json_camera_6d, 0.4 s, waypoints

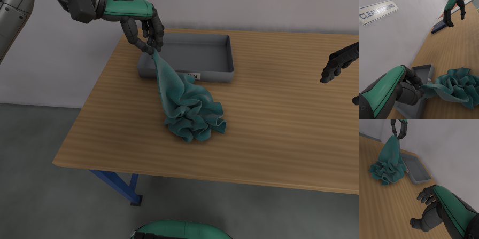R 329 -65 341, -2 52 86, -50 -75 44, 51, tips 14 14 125, 21 80 126, 4 81 125, -13 81 122, -28 83 109. L -66 -172 411, 21 45 87, -81 58 -10, 2, tips 16 -40 122, 20 -58 125, 4 -57 124, -12 -53 121, -28 -55 109. Base. Head 5 45. Camera 448, -1 -58 -81
{"right": {"position": [0.329, -0.065, 0.341], "rotation": [-0.864, 0.420, -0.279, -0.503, -0.745, 0.437], "gripper": 0.051, "thumb": [0.014, 0.014, 0.125], "index": [0.021, 0.080, 0.126], "middle": [0.004, 0.081, 0.125], "ring": [-0.013, 0.081, 0.122], "little": [-0.028, 0.083, 0.109]}, "left": {"position": [-0.066, -0.172, 0.411], "rotation": [0.548, 0.680, -0.486, -0.809, 0.578, -0.104], "gripper": 0.002, "thumb": [0.016, -0.040, 0.122], "index": [0.020, -0.058, 0.125], "middle": [0.004, -0.057, 0.124], "ring": [-0.012, -0.053, 0.121], "little": [-0.028, -0.055, 0.109]}, "base": [0.000, 0.000, 0.000], "head": [0.088, 0.787]}

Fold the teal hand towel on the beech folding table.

{"right": {"position": [0.329, -0.065, 0.341], "rotation": [-0.864, 0.420, -0.279, -0.503, -0.746, 0.437], "gripper": 0.052, "thumb": [0.015, 0.014, 0.125], "index": [0.021, 0.080, 0.126], "middle": [0.004, 0.081, 0.125], "ring": [-0.013, 0.081, 0.122], "little": [-0.027, 0.083, 0.109]}, "left": {"position": [-0.045, -0.207, 0.352], "rotation": [0.548, 0.678, -0.490, -0.786, 0.618, -0.023], "gripper": 0.000, "thumb": [0.017, -0.049, 0.119], "index": [0.020, -0.051, 0.123], "middle": [0.004, -0.054, 0.123], "ring": [-0.012, -0.052, 0.121], "little": [-0.027, -0.054, 0.109]}, "base": [0.000, 0.000, 0.000], "head": [0.089, 0.784]}
